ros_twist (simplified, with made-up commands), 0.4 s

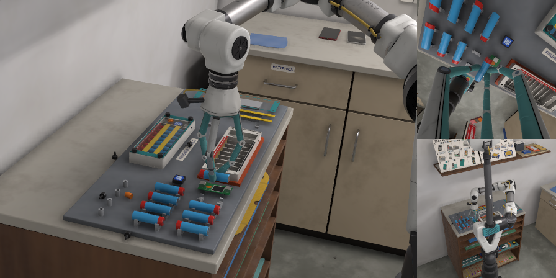R 470 -56 68, 0 1 -100, 4 -100 -1, 10, tips 0 -22 199, 5 4 199, -4 4 199. Base. Camera 109 1169 757, 27 -86 -43, -94 -33 7

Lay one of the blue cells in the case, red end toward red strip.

twist: {linear: {x: 0.021, y: -0.186, z: -0.020}, angular: {x: 0.00, y: 0.00, z: 0.00}}
gripper: {position: 0.010}
thumb: {thumb_x: 0.000, thumb_y: 0.000, thumb_z: 0.000}
index: {index_x: 0.000, index_y: 0.000, index_z: 0.000}
middle: {middle_x: 0.000, middle_y: 0.000, middle_z: 0.000}
cmd_vel: {linear: {x: 0.000, y: 0.000}, angular: {z: 0.000}}
